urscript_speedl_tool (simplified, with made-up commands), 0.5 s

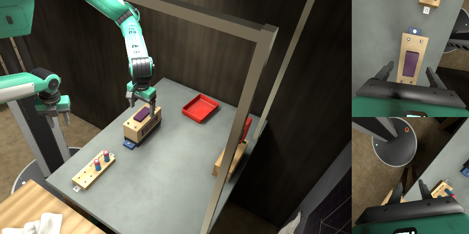R -409 767 724, 0 100 0, 97 0 23, 45. L -98 757 816, -1 100 1, -85 -1 52, 90. Camera 903, 4 70 72, 100 -6 0

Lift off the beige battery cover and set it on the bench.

right: speedl(in_tool([0.000, 0.000, 0.000, 0.00, 0.00, 0.00]), a=5)
right: rq_move(151)
left: speedl(in_tool([0.001, 0.000, 0.070, 0.01, 0.01, 0.01]), a=5)
left: rq_move(0)
